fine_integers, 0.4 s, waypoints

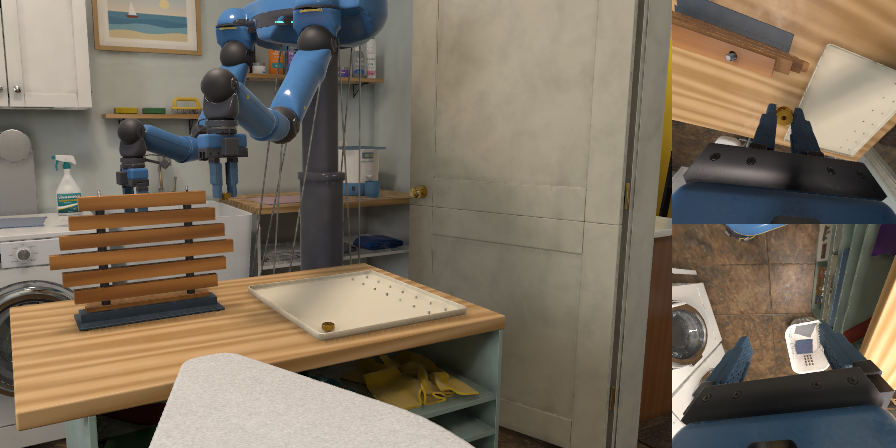R 561 -18 1006, 0 0 -100, 7 100 0, 94. L 594 510 1105, 1 4 -100, -99 11 0, 23. Base. Camera 1295 1641 1245, -66 -73 -16, -74 67 0
56137,-1823,100590,-1101,-31371,4,9400,59439,50965,110483,-20748,23196,376,2316,0,0,0

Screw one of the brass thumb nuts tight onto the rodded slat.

56130,-1845,100592,-1102,-31368,-4,9400,64426,46081,114809,-18429,25365,89,6,16,-3,-1
